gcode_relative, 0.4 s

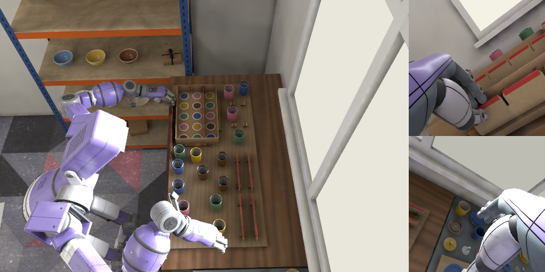R 555 -174 357, 0 0 -100, 100 0 0, 96, tips 15 -12 123, 21 106 124, 4 106 125, -13 107 122. L 256 598 63, 56 10 -82, -81 -14 -57, 8, tips 15 -35 124, 24 -58 126, 6 -58 125, -10 -41 66. Base. Camera 632 -547 1506, -10 55 -83, 99 15 -2

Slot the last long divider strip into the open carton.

T2 G91 G1 X-4.9 Y-0.7 Z-3.3 A-0.5 B2.1 C0.0 S7.6
